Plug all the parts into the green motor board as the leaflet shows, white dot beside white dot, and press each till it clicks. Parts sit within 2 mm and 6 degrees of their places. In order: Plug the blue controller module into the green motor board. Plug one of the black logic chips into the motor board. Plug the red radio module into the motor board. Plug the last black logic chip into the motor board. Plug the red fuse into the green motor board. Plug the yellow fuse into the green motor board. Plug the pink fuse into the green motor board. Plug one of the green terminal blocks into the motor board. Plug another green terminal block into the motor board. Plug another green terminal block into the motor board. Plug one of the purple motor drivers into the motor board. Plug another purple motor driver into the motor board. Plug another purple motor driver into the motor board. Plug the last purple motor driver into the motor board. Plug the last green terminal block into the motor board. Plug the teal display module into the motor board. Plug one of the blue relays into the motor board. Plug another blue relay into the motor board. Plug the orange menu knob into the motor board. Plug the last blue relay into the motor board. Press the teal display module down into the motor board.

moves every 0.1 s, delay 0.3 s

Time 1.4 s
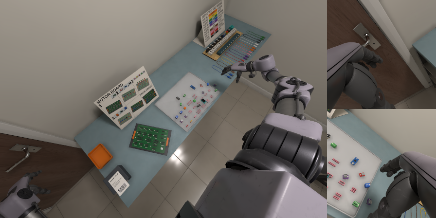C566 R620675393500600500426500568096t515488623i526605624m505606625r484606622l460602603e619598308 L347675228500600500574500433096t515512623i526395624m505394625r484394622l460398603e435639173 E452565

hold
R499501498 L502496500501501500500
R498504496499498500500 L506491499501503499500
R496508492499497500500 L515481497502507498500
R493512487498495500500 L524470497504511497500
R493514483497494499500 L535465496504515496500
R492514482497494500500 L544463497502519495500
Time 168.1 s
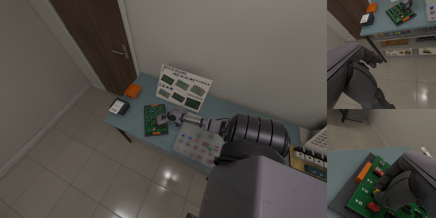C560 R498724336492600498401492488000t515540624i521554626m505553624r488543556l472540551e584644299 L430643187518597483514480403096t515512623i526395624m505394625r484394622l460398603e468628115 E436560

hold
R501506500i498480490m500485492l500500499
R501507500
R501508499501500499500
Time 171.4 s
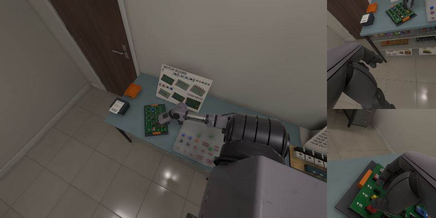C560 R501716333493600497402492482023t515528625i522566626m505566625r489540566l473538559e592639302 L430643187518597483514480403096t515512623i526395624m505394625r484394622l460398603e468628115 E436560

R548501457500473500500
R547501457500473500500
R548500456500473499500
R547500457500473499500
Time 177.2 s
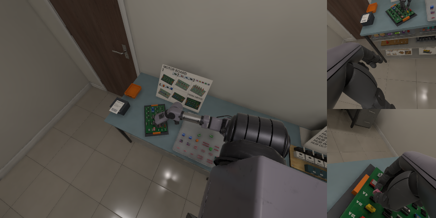C560 R494716334494600498402494480001t515538624i521555625m505553625r488543556l472540551e586643300 L430643187517597483514480403096t515512623i526395624m505394625r484394622l460398603e468628115 E436560

R501501500501500500500
hold
R500501499502500500500t501512496i500494498m500493496r500500501
R501505497509499500500t502522491i499489496m500488493l500499501
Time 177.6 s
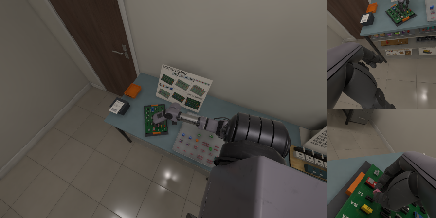C560 R492718335494600499402494483001t515538624i521555625m505553625r488543556l472540551e581645299 L430643187518597483514480403096t515512623i526395624m505394625r484394622l460398603e468628115 E436560

R501510495517498500500t504532484i499484493m500483490
R501511494519498501500
R500509495516498501500l500501500
R499506499510499500500r500500499l500501499
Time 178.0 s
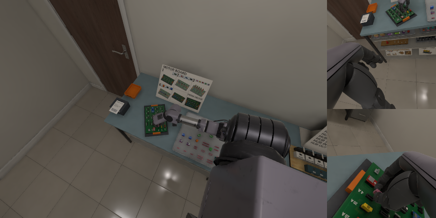C560 R492719335494600505402495482000t515539624i521555625m505552625r488543556l472540551e581646296 L430643187518597483514480403096t515512623i526395624m505394625r484394622l460398603e468628115 E436560

R498504501i499484493
R498502501
R499502501
hold
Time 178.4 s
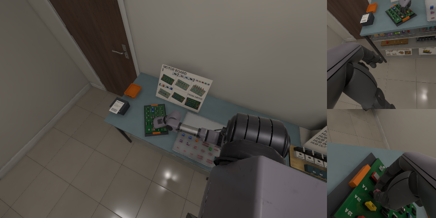C560 R492723334493596526402498479000t515540623i521555625m505552625r488543556l472540551e581650285 L430643187518597483514480403096t515512623i526395624m505394625r484394622l460398603e468628115 E436560

R500501501
hold
R500500500
hold
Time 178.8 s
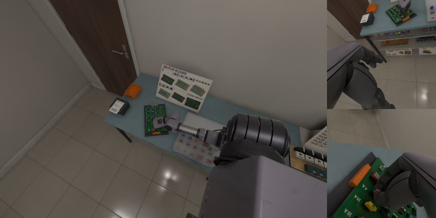C560 R491723335493596527402498479000t515540623i521555625m505552625r488543556l472540551e580650285 L430643187518597483514480403096t515512623i526395624m505394625r484394622l460398603e468628115 E436560

hold
R500500499498500500500
R500500498496500500500
R500500499496500500500
R500501499496500500500
R500502500494500499500
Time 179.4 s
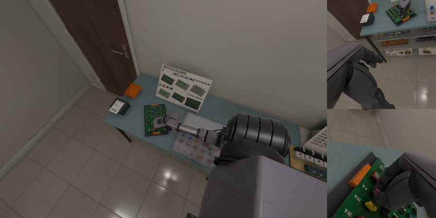C560 R491724334493596526402498479000t515540623i521555625m505552625r488543556l472540551e580650285 L430643187518597483514480403096t515512623i526395624m505394625r484394622l460398603e468628115 E436560

R500502502492500499500
R500503503490500499500
R501504503489500499500
R501505503488500498500
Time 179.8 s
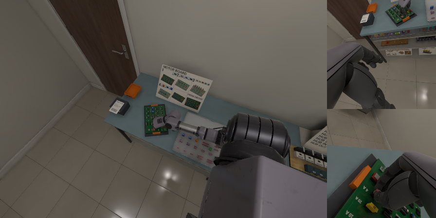C560 R491724334493598521402497479000t515540623i521554625m505552624r488543556l472540551e580649288 L430643187518597483514480403096t515512623i526395624m505394625r484394622l460398603e468628115 E436560

R501506503490500499500
R501506502494500499500
hold
hold
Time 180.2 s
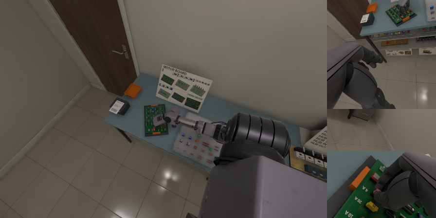C560 R491724335495600504402496480000t515540623i521554625m505552625r488543556l472540551e577648295 L430643187518597483514480403096t515512623i526395624m505394625r484394622l460398603e468628115 E436560

hold
R502503498506500500500
R502500495513500501500
R501500494515500502500
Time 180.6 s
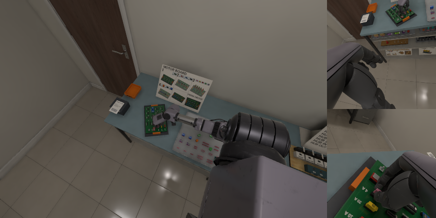C560 R491724335495600499402495480000t515540623i521554625m505552625r488543556l472540551e576647298 L430643187518597483514480403096t515512623i526395624m505394625r484394622l460398603e468628115 E436560

R501500495513500502500t504530485m500483489
hold
R501501499500500500500
R501502501495500499500
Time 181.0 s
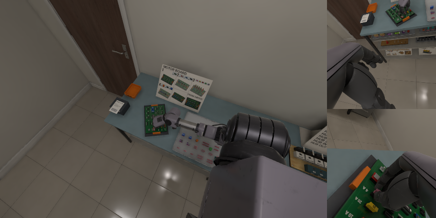C560 R491724334494599513402497479000t515540623i521555625m505552625r488543556l472540551e579649291 L430643187518597483514480403096t515512623i526395624m505394625r484394622l460398603e467628115 E436560

R500503502492500499500
R500503502492500499500
R501504503492500499500
R501505502492500499500
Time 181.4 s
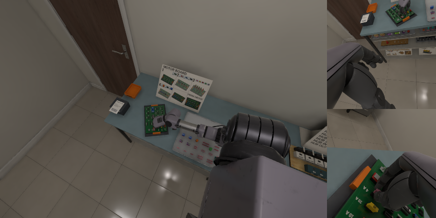C560 R491724334493599514402497479000t515540623i521555625m505552624r488543556l472540551e580649290 L430643187518597483514480403096t515512623i526395624m505394625r484394622l460398603e468628115 E436560

R501506502493500499500
R501506501496500499500
hold
hold
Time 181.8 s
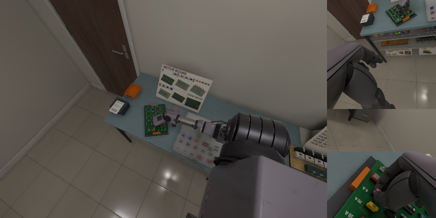C560 R491724335494600503402495480000t515540623i521554625m505552624r488543556l472540551e578648295 L430643187518597483514480403096t515512623i526395624m505394625r484394622l460398603e468628115 E436560

R502506499501501500500
R502507499
R502507499502500500500
R502508499
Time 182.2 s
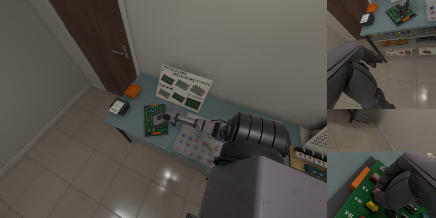C560 R491724335495600501402495480000t515540623i521554625m505552624r488543556l472540551e577647297 L430643187518597483514480403096t515512623i526395624m505394625r484394622l460398603e468628115 E436560

hold
R502507499t504531484m500484491
hold
hold
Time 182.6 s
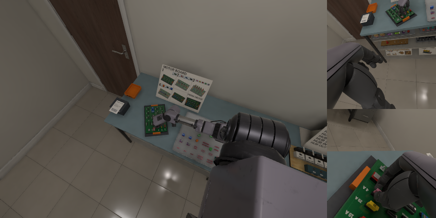C560 R491725335494600503402495480000t515540623i521554625m505552624r488543556l472540551e577648296 L430643187518597483514480403096t515512623i526395624m505394625r484394622l460398603e468628115 E436560

R502507499
R502507500499500499500
R502508500498500499500
hold
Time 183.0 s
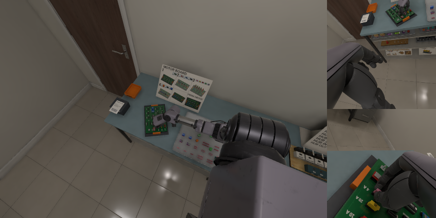C560 R491725335494600503402495480000t515540623i521554625m505552625r488543556l472540551e577648296 L430643187518597483514480403096t515512623i526395624m505394625r484394622l460398603e468628115 E436560

hold
R502507500499500499500
R501504500
R501501500
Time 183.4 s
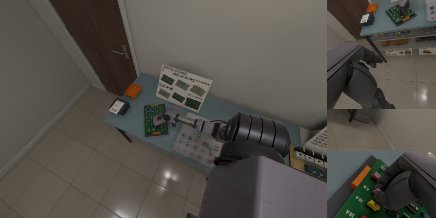C560 R491725335495600502402495480000t515540623i521554625m505552625r488543556l472540551e576648296 L430643187518597483514480403096t515512623i526395624m505394625r484394622l460398603e468628115 E436560

R500499500500501500500
R500497500
hold
hold
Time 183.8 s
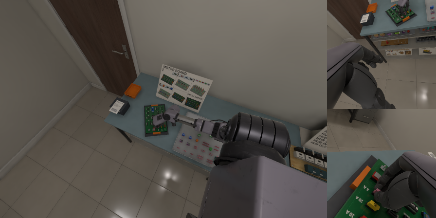C560 R491725335495600501402496480000t515540623i521555625m505552625r488543556l472540551e576648297 L430643187518597483514480403096t515512623i526395624m505394625r484394622l460398603e468628115 E436560

R500500500t503524489i499488495m500487493
R500501500t501508497i500496498m500496498
R500500500t500499500i500501500m500501500
R500497500
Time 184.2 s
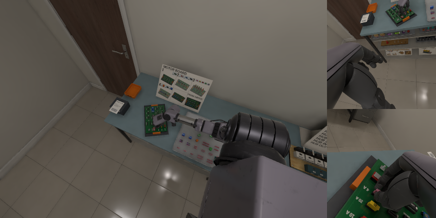C560 R491725335495600501402496480000t515540623i521555625m505552625r488543556l472540551e577647297 L430643187518597483514480403096t515512623i526395624m505394625r484394622l460398603e467628115 E436560

R500494500i500501500m500501500
R500490500t500500499i500501500
R500486501t500499499i500503499m500502499
R500485500t500497500i500503500m500503500
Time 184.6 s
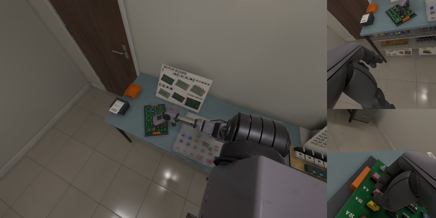C560 R491724335495600501402496480004t515537624i521557625m505554626r488543556l472540551e577647297 L430643187518597483514480403096t515512623i526395624m505394625r484394622l460398603e468628115 E436560

R501491500m500506500r500498504l500498504
Rr500497506l501497505
Rt500498501r500498508l501498506
Ri500501500l500499505
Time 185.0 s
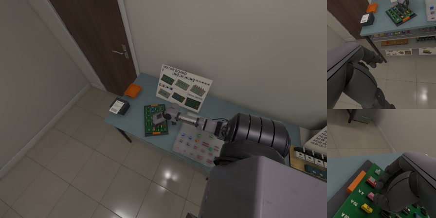C560 R491719335495600501402496480007t515536623i522559625m505557625r488543556l472540551e579646298 L430643187518597483514480403096t515512623i526395624m505394625r484394622l460398603e467628115 E436560

Rt500497500i500503500m500502500r500500504
Rt500494500i501506500m500506500l500500502
Rt500494500i501506500m500506500r500500502
hold
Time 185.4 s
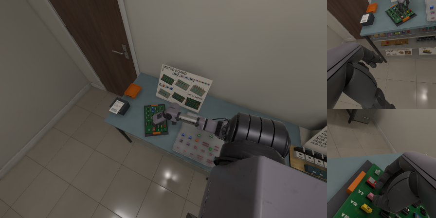C560 R491719335495600501402496480012t515533624i522560625m505561625r489540564l473538558e580646298 L430643187518597483514480403096t515512623i526395624m505394625r484394622l460398603e468628115 E436560

hold
hold
hold
hold
B498500497
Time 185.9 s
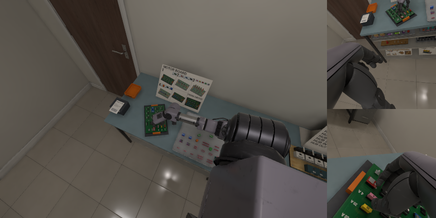C560 R491719335495600501402495480025t515527624i522567625m505567625r489540566l473538559e580646298 L430643187518597483514480403096t515512623i526395624m505394625r484394622l460398603e467628115 E436560

B493502488
B485504475
B476506461
R501500499 B469507448
B464509438
B459511431
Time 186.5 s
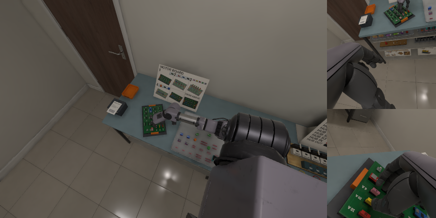C560 R494714338495600501402495483025t515527624i522567625m505567625r489540566l473538559e582641298 L429639191517597482511480403096t515512623i526395624m505394625r484394622l460398603e465624118 E436560

B456512426
B454513423
B455513424
B457512427
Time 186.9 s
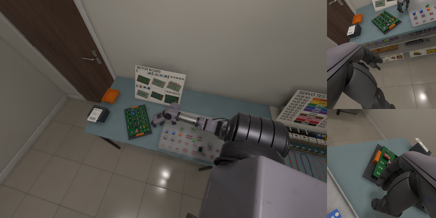C560 R489717339495600501402495481025t515527624i522567625m505567625r489540566l473538559e581644299 L426641192517597482513480403096t515512623i526395624m505394625r484394622l460398603e462627120 E436560

B460511432
B465509440
R499500500 B470508449
B477506460
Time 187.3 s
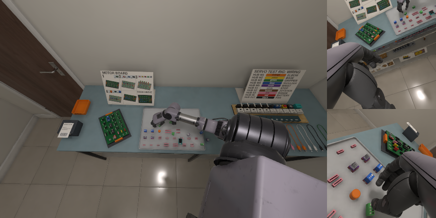C560 R492722339495600501402495481025t515527624i522567625m505567625r489540566l473538559e584649299 L430646191518597482514480403096t515512623i526395624m505394625r484394622l460398603e466632119 E436560

B485504474
B493501487
hold
hold
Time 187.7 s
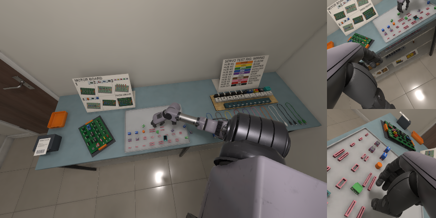C560 R494716338495600501402495482025t515527624i522567625m505567625r489540566l473538559e582644300 L430641191517597482512480403096t515512623i526395624m505394625r484394622l460398603e466626119 E436560

hold
hold
hold
hold
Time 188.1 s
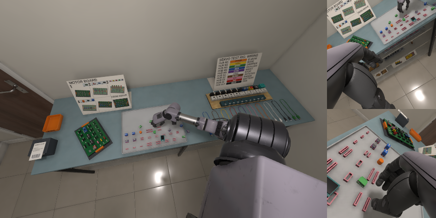C561 R492721333495600501402495481025t515527624i522567625m505567625r489540566l473538559e581648295 L430646185517597483513480403096t515512623i526395624m505394625r484394622l460398603e467631113 E436560

R505500498500505500500
R512501496500511500500
R522504491500520499500
R529505488500527499500
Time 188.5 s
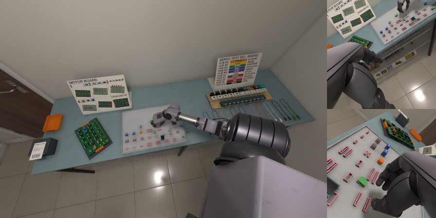C561 R492721333495600501402495482025t515527624i522567625m505567625r489540566l473538559e581648295 L430646185517597483513480403096t515512623i526395624m505394625r484394622l460398603e467631113 E436560

R533505486499532499500
R535503486500533499500
R534501487500534500500
R535501486500534500500
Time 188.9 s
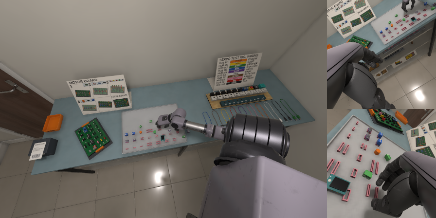C561 R503722329497600501401497514025t515527624i522567625m505567625r489540566l473538559e590648287 L430646185517597483513480403096t515512623i526395624m505394625r484394622l460398603e467631112 E436560

R535501486500534499500
R535501486500534499500
R534501486500534500500
R536501487499534500500
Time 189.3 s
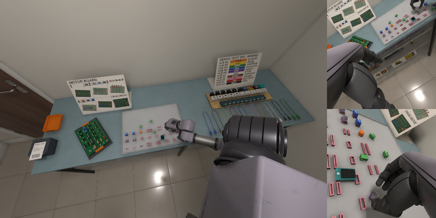C561 R517723323498600501419498559025t515527624i522567625m505567625r489540566l473538559e600645270 L430646185517597483513480403096t515512623i526395624m505394625r484394622l460398603e467631112 E436560

R535501487499534499500
R533502488500532499500
R524508490500524500500
R516513494500515500500
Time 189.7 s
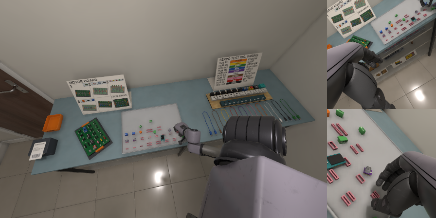C561 R532723317499600500457499590025t515527624i522567625m505567625r489540566l473538559e605642257 L430646185517597483513480403096t515512623i526395624m505394625r484394622l460398603e467631113 E436560

R508510498500508499500
hold
hold
hold
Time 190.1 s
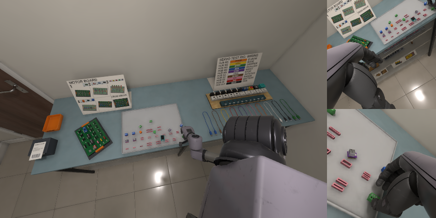C561 R541726314499600500485500599025t515527624i522567625m505567625r489540566l473538559e605640250 L430646185517597483513480403096t515512623i526395624m505394625r484394622l460398603e467631113 E436560

R500503499
R500507499499500500500
R500510499
R500511500
R500509500
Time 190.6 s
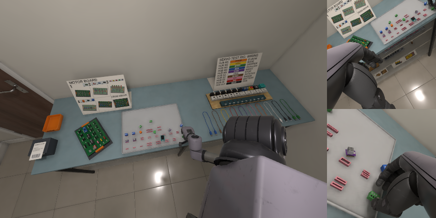C561 R541727314500600500488500599025t515527624i522567625m505567625r489540566l473538559e605641249 L430646185517597483513480403096t515512623i526395624m505394625r484394622l460398603e467631113 E436560

R500505500
hold
hold
Rt500502500m500499500
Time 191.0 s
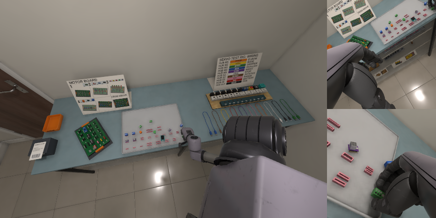C561 R541731313500600499488501599025t515527624i522567625m505567625r489540566l473538559e603642250 L430646185517597483513480403096t515512623i526395624m505394625r484394622l460398603e467631113 E436560

Rt500505500i500496500m500495500
hold
Rt500504500m500495500
Rt500504500i500496500m500495500
Ri500496500m500495500
Rt500504500m500495500
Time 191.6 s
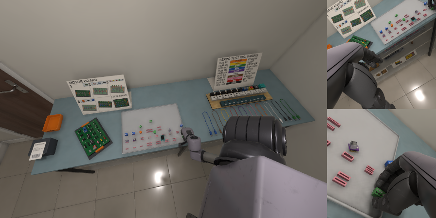C561 R541732313500600499488501599018t515531624i522564625m505563625r489540566l473538559e603642250 L430646185517597483513480403096t515512623i526395624m505394625r484394622l460398603e467631113 E436560

Rt500499500i500496500m500500499
Rt501508498i500498499m500497498r500500499
R501501500t502516495i500494498m500493497r500500497l500500498
R501500500t502523492i499492497m500490496
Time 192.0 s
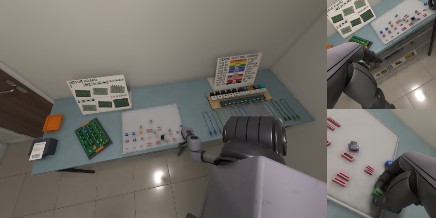C561 R541732313500600499488501599012t515533625i522561625m505559626r489540566l473538559e603642250 L430646185517597483513480403096t515512623i526395624m505394625r484394622l460398603e467631113 E436560

R500497500t502521492i499491497r500500497l500500497
R500493500i499489496m500489495r500500497
R500485500l500500498
R500478500r500500497l500500498
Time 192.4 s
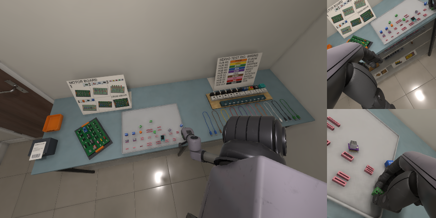C561 R542732314500600499488501599009t515535624i522560625m505558625r489540564l473538558e603642250 L430646185517597483513480403096t515512623i526395624m505394625r484394622l460398603e467631113 E436560

R500475500
R500476500r500501497l500501498
R499485500
R500495500r500501498l500501498
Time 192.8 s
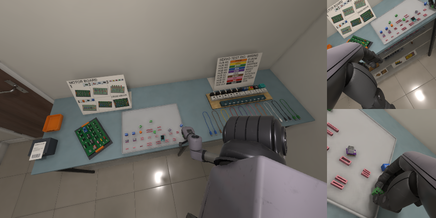C561 R542727313500600499488501599009t515536624i522560625m505558625r489540561l473538555e605640249 L430646185517597483513480403096t515512623i526395624m505394625r484394622l460398603e467631113 E436560

hold
R500500500r500501498l500501498
hold
hold
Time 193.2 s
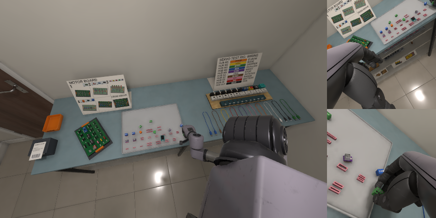C561 R542719313500600499488501599009t515536624i522560625m505558625r488541558l473539553e608638249 L430646185517597483513480403096t515512623i526395624m505394625r484394622l460398603e467631113 E436560

hold
R499501500
hold
R499500500
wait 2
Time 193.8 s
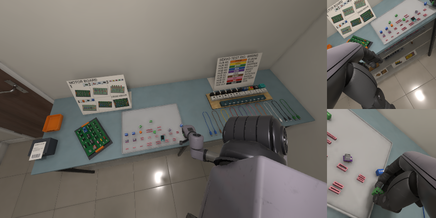C561 R542719313500600499488501599009t515536624i522560625m505558625r488542556l472540551e608638248 L430646185517597483513480403096t515512623i526395624m505394625r484394622l460398603e467631113 E436560

B503500501
B509502502
B519504504
B530506506
B540508508
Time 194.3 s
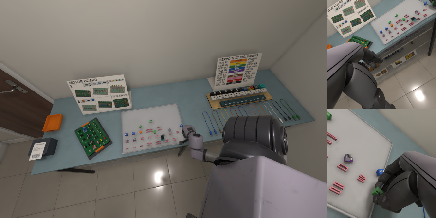C561 R541719313500600499488501599009t515536624i522560625m505558625r488542556l472540551e607639249 L430646185518597483513480403096t515512623i526395624m505394625r484394622l460398603e467631113 E436560

B547509510
B555511512
B560512513
B565514514
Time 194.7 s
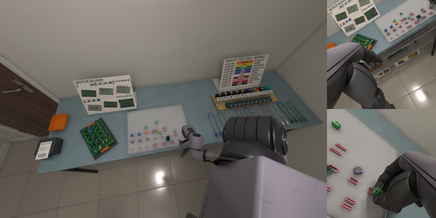C560 R540715319500600499487501599009t515536624i522560625m505558625r488542556l472540551e604634255 L430641189518597483514480403096t515512623i526395624m505394625r484394622l460398603e466627117 E436560

B566514514
B567514514
B567513514
B566513514
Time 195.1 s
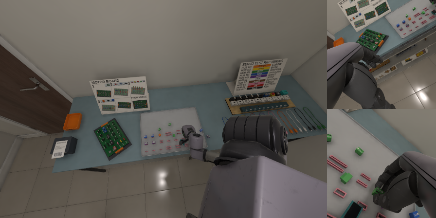C560 R534715323500600500486500599009t515536624i522560625m505558625r488542556l472540551e602634259 L425641193518597483515480403096t515512623i526395624m505394625r484394622l460398603e463627121 E436560

B562513513
B557512512
B551510511
B544509510
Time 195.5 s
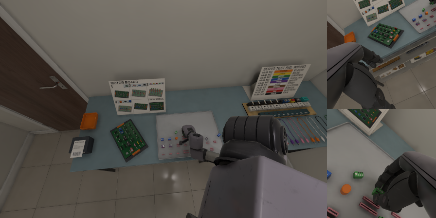C560 R537712322500600499488501599009t515536624i522560625m505558625r488542556l472540551e603631257 L425638194517597483513480403096t515512623i526395624m505394625r484394622l460398603e462624122 E436560

B535507508
B524505505
B515503503
hold
